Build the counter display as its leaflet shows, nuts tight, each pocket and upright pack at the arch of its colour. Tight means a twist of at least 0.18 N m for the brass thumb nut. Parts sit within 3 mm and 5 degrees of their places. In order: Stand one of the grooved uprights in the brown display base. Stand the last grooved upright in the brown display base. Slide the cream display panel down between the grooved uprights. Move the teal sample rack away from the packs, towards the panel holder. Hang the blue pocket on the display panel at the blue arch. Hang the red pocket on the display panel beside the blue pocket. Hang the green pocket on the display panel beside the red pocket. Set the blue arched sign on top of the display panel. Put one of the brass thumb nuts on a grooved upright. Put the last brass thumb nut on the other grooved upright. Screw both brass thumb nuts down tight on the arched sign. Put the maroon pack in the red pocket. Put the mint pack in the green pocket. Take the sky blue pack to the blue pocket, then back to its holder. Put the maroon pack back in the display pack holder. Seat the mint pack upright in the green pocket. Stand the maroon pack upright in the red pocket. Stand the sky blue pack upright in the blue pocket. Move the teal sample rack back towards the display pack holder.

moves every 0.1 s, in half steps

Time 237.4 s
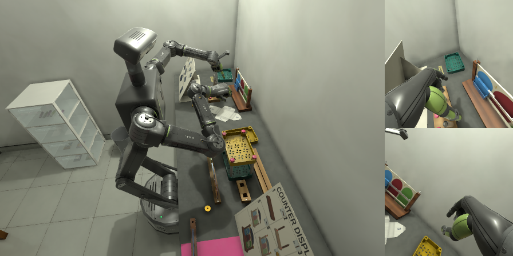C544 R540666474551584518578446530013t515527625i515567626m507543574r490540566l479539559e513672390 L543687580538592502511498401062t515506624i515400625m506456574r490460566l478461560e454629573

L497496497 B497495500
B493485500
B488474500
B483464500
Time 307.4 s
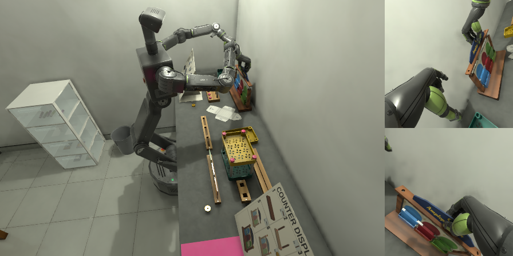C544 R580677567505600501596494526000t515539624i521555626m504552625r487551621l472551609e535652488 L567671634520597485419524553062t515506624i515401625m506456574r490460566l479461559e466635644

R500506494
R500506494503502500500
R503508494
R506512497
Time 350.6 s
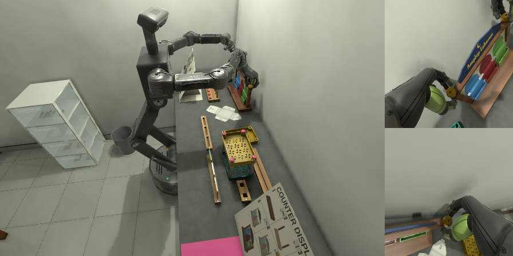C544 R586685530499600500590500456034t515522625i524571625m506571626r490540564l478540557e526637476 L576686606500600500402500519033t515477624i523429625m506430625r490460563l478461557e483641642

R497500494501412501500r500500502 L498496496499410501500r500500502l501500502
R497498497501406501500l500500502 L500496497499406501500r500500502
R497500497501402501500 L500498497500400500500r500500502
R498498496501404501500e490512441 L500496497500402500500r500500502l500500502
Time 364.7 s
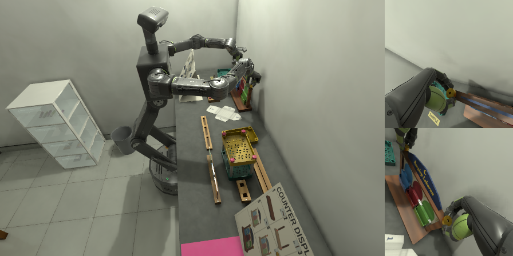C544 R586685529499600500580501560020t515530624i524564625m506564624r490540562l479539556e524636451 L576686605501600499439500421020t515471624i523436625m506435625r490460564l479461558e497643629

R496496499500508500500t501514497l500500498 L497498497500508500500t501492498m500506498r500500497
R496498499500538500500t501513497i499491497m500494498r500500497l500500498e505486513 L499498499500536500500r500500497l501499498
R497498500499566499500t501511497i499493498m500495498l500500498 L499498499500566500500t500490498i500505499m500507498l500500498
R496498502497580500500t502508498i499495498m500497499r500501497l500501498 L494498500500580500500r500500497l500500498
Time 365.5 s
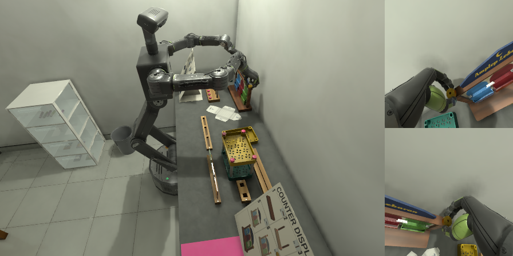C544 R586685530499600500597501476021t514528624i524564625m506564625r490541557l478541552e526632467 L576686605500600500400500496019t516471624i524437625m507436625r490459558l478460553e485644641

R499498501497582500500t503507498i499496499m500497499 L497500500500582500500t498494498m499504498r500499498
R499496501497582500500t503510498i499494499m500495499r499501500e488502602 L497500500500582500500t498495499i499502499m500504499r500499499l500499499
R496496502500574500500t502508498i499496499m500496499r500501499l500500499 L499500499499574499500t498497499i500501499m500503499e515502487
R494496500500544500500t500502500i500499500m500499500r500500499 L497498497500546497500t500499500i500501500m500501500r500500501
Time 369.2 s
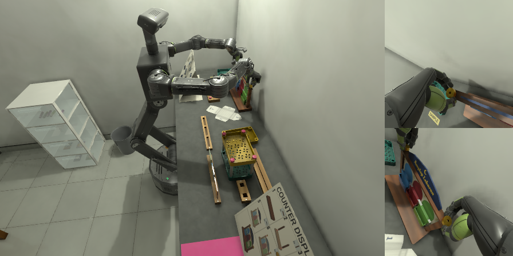C544 R586685529500600500580501560021t515528624i524564625m506564625r490540565l478539559e524634451 L576686605500600499439500421023t515472624i523433625m506434626r490460566l478461559e497644629

Rt501508498m500497499r500500497l501501497 Lt500491498i500505499m500504498r500500498l501500498
R499496499500506500500t501510498i499494499m500497499r500500497 L499498499500506500500t501487496i499506498m500506497r500500497
R496498499499534501500m500496499l500500498 L499498499500534500500t500492498i499504499m500505498l501499497
R496498499497564500500t501512497i499493498m500495498r500500497l500500498 L496498499500564500500t500494498i500503499r500500497
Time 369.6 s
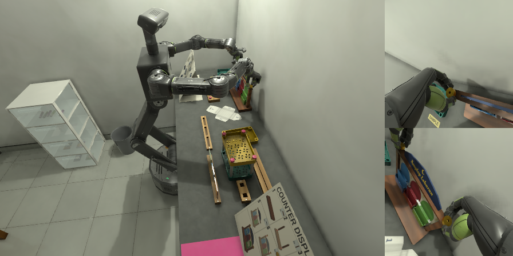C544 R586685529499600500586501551020t514529624i524564625m506564625r490540561l479540556e524633452 L577686605500600499431500427019t516470624i523436625m506434625r490460563l479460557e496645631

R496498502499578499500t502511497i499492498r500500497l500500498 L494498500500580500500m500504499r500500497l501500498e457496545
R497498503499582499500t502510498i499493499m500495499l500501498 L496498502500582500500t500493498i500503499l500500498
R499498501499584499500t503509498r500501497l500501498 L499498501500582497500t500490498i499504500m500505499r500500497l500500498
R497498500500582500500i499494498m500496499l500501498 L499500499499582499500t500488497i499505499m500506498l500500498
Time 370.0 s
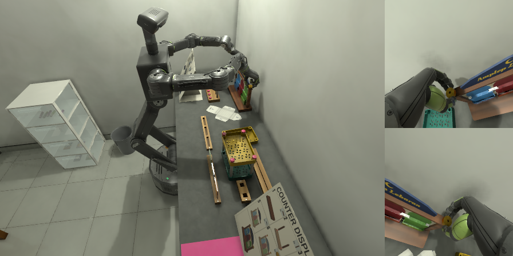C544 R586685530499600499600500493020t514528624i524563626m506564625r490540558l478541553e525630463 L576686605500600500402500480020t516470624i524436625m506435625r490460560l479460555e486644640

R497498500500582500500t503507499i499496499m500498499l500501498e501500581 L497498500500580500500t500488497r500499497l500499498
R499498499500582500500t503505499i499497499r499502500l500500499 L497500500501582499500t499490497m500505498l500499498
R499498501499582499500t503503499i499498499m500499499r499501501l501499501 L497500500501582499500t499492498i499503499m500504499r500499498l500499498
R497498500500578500500t502502499i499498499r500500501l500499501 L497498500500578500500t499495499i500502499m500503499
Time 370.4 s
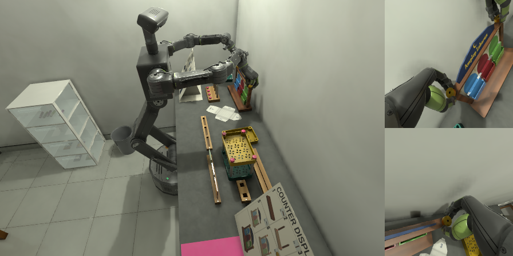C544 R586685530500600499578500437021t515528624i524564626m507564625r490542557l478541552e525631481 L576686606500600500408500539019t516470624i524436625m506435625r490459558l478459552e484645641

R496498502500548500500t500501500i500499500m500499500l500500501 L499498499499550499500t500498500i500501500m500501500r500500501l500500501
R496498499t499499500i500501500m500501500r501499499l500501499 Lt500501500i500499500m500499500
Rt500497500i500503500m500503500 Lt500503500i500497500m500497500
Rt500495500i500505500m500505500 L496498496t500505500i500495500m500495500
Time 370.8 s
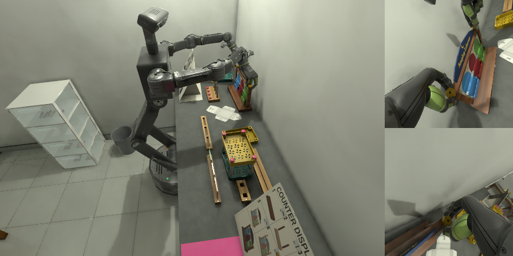C544 R586685530500600499563500422025t514526624i524565626m507566625r491541557l478541552e524632488 L576686606501600499419501558023t516472624i524434625m506433625r490459558l478459553e485646640

Ri500507500m500506500r500500503l500499503 Lt499506500i500495500m500494500r500500502l501502503
Ri500505500m500504500r499499504 Lm500497500r500501504
Rt501499500l501497504 Lt499502500l500500503
R497498497500494500500r500500505l501499504 L497498497500494500500r500501503l500500503
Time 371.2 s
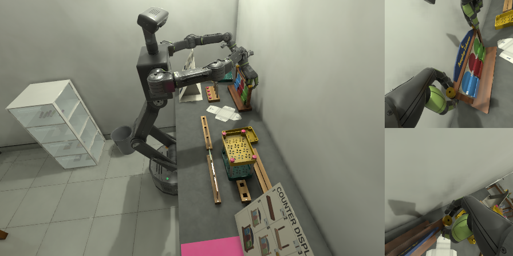C544 R586685530500600499563500422034t514522624i524572626m507572625r490540561l478540555e524632488 L576686606500600499419501558033t516477624i524429625m506429625r490460562l479461556e485646640

R498498496500464500500i500499500l501499504e508488463 L497498497501464501500r500500502
R497498494500434500500 L498498496501432501500r500500502
R496498493501418501500r500500502l500500502 L497494494500418500500r500500502l500500501
R496498493501414501500 L497494494500414500500l500500501
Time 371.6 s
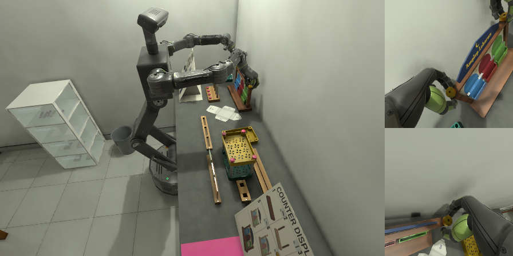C544 R586685530499600499589500455034t515522624i524571626m507572625r491540565l479539559e526630474 L576686606500600500402500520033t515477624i524429625m506429625r490460564l478460558e483645642

R497498494501410501500l500500501e499500417 L498496496500408500500r500499502
R497498497501404501500r500500501 L501498496500402500500
R499498499501404501500 L500496497500402500500l501501501
R498500496501408501500e492510448 L500496497500406500500
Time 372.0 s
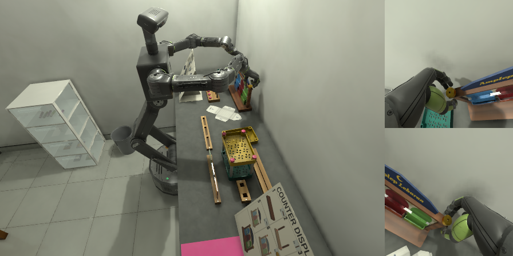C544 R586685529499600498597501524034t515522624i524571626m507572625r491540566l479539559e525631457 L576686605500600499412500452033t515477624i524429625m506429625r490460566l478461559e490645636

R498498496503416500500 L498496496500416500500
R500494497503448500500e497506483 L497496497499446501500e529502464
R500496497503482500500
L497500500501496501500
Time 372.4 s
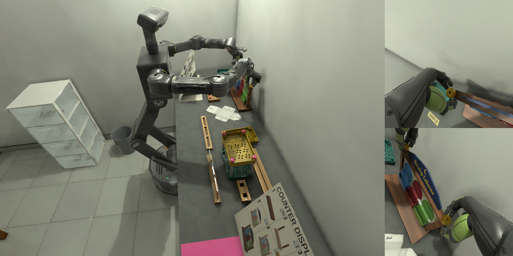C544 R586685529500600499580501560034t515522624i524571626m507572625r491540566l479539559e524632451 L577685605501600499439499421033t515477624i524429625m506429625r490460566l479461560e497645629

Rt500504500i500494499m500495500 Lt500495500i500504500m500505500
L496498499
Rt500504500m500495500 Lt500495500i500504500m500505500
Rt500504500i500498500m500496500 Lt500499500i500501500m500501500
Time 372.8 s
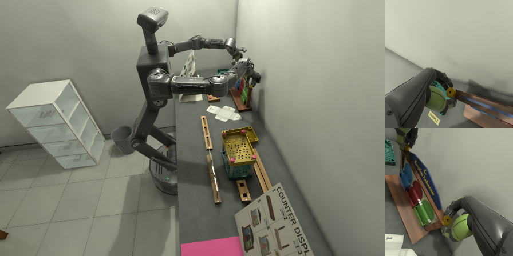C544 R586685529500600500580501560025t515526624i524565625m507566625r491540566l479539559e524632451 L576686605500600500439500421024t516472624i524433625m506433626r490460566l479461560e497645628

Rt500499500i499501500m500499500 Lt500494499i500503500m500503499r500500499l500499499
Rt500506499i499498500m500497499r500500499l500500499 Lt500489497i499505499m500506498r500500497l500500497
Rt501512497i499494499m499495498r500500497l500500497 Lt500492498i499504499m500504498l501500497
Rt501516495i499492498m499493497l501500497 Lt500492498i499504499m500505498r500500497l501500497
R497498500500504500500t501514496r500500497 L499496499500504500500t500492498r500500497l501499497
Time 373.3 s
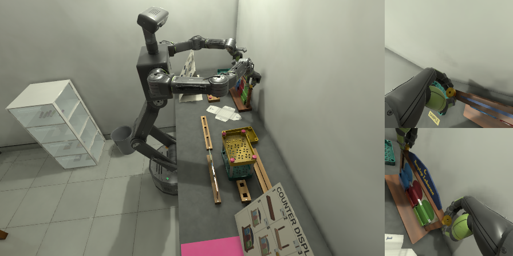C544 R586685529499600500580501560020t515529624i524565625m506564625r491540564l479539557e524632451 L576686605500600499439500421020t516470624i523435625m506434625r490460563l479461557e497645628

R497498500500530500500t502515496i499491498m500492498r499500497l501501497 L499498499500530500500t500490497i500505498m500506498
R496498499497562500500 L497498497500562500500r500500497l500500498
R494498500497578500500r500500497 L494498500500578500500i500505499r499500497l500500498
R497498503499582499500t502513497i499492498m500494498r500501497l500500498e507484556 L496498502499582499500e456498544
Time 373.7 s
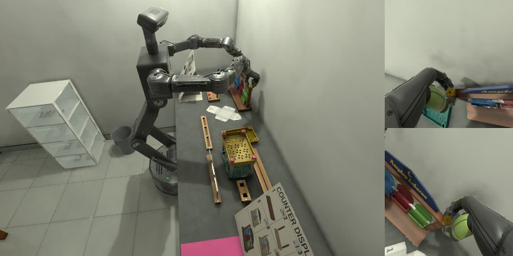C544 R586685529499600499597501526020t514529624i524564625m506563625r490540561l479540554e525629456 L576686605500600500414499449020t516470624i524435625m506434625r490460560l479460554e491645635

R497498503499582499500t502510497i499494498m500496498l500500498 L499498501499582499500t500488497i499506499m500507498r500499497l500499498
R499498501499582499500t502508499i499496499m500497499r500501497l500500498 L497498500501582499500t501486496i499507498m500508497
R500498500500582500500t502506499i499497499m500498499l500501498 L497498500501582499500r500499498
R497498500500582500500t502505499i499498499m500498499r500501499l500501499e498506589 L499500499500582500500t500487496i499506498r499499499l500499499
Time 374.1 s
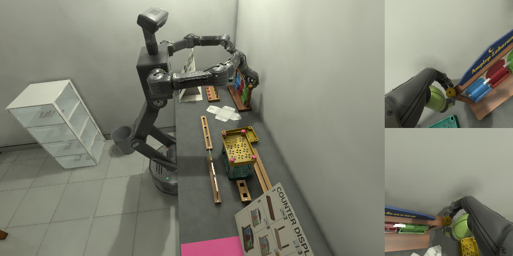C544 R586685530499600500594500465021t514528624i524564625m507564625r490541557l479540552e526628471 L576686605500600500400500509019t516470624i524436625m506435625r490459557l479459552e484645641

R497498500499582499500t502504499m500499499l500501500 L497498500500582500500t500488497m500507498
R499496501499578499500t502503499i500498499r500501501l500500501e485528597 L497498500501578499500t500491498i499504499m500505499r500499499
R497498500500550500500t501501500i500499500m500499500r500500501 L499498499500550497500t500496499i500502499m500502499
Rt500499500i500501500m500499500r500499500l500499500 L497498497499520499500t500501500i500499500m500499500r501501500l500501501
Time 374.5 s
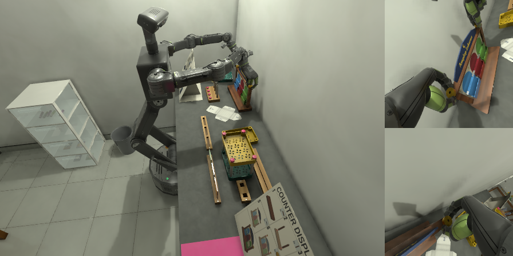C544 R586685530500600500564500423022t515528624i524564625m507566625r490542558l478541552e524632488 L576686606500600499418501557020t516470624i524435625m506435625r490458556l478459551e485646640

R494498497500504500500t499496500i500503500m500502500l500500499 Lt500503500i500497500m500497500
Rt499494500i500505500m500504500 Lt500504500i500495500m500495500
Rt500495500i500506500m500506499r500500502l501499502 Li500496500
Rm500504500r500500504l500499503 Lt500503500r500500502l501500502
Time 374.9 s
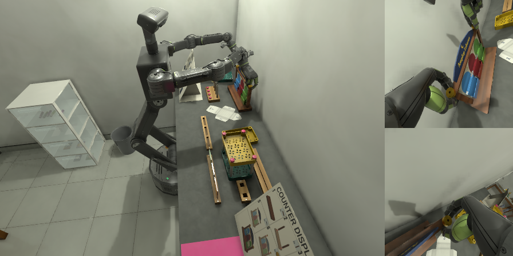C544 R586685530500600499562500422031t514523624i524569625m507569625r490541558l478540552e524632489 L576686606500600499419501558028t516474624i524431625m506430625r491459557l478460552e485646640

Rt501499500r500499503 Lt499503500r499501504l501501504
R498498496500496500500r500499506l500499505 L498498496501496499500i500499500l500501503
R497498494500468500500 L498498496501468501500r499500506
R497498494501434501500r499501503l501500504 L497498497501434501500l500500502
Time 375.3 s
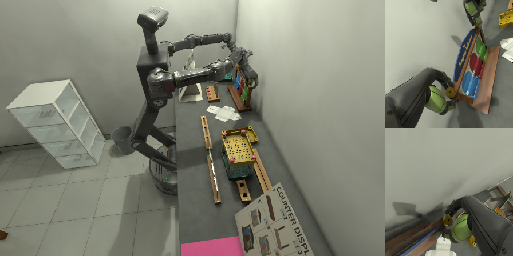C544 R586686530500600499570499428034t515522624i524571625m507571625r491540564l478539557e524632485 L576687606500600499413500550032t515477624i524430625m506429625r490460561l478461555e485646641

R496498493501418501500r500500502l501500502e510488411 L497494494500418500500
R496496493501412501500r500500501 L497494494500412500500r500500502
R496496496501410501500r500500501 L498496496500410500500l500500502
R497498497501404501500 L500496497500402500500r500500501
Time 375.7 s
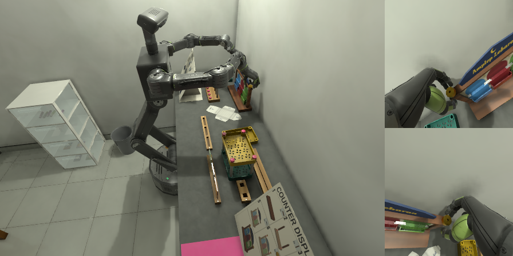C544 R586685529499600499599501486034t515522624i524571625m507571625r490540566l479539559e526630465 L576686605500600500401500489032t515477624i524429625m506429625r490460565l478461557e485645640

R500500497501404501500e493510432 L500498497499400501500
R500498497503408500500 L501496496500406500500l501500501
R498496496503416500500 L498496496500414500500
R498498496503444500500e497504483 L497496497500442500500e529502464
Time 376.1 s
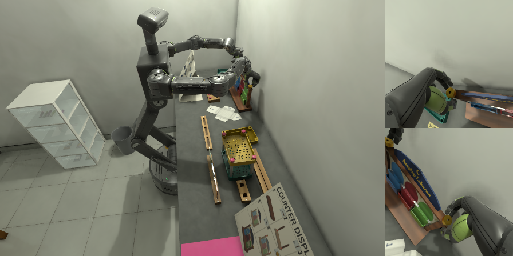C544 R586685529499600499585501552034t515522624i524571625m507571625r490540566l479539559e524633452 L576686605501600499431500427032t515477624i524429625m506429625r490460566l479461559e495646631

hold
hold
R496498502500500500500t500503500i500498500m500496500 Lt500497500i500502500m500503500
Rt500505500i500496500m500495500 Lt500496500i500503500m500504500
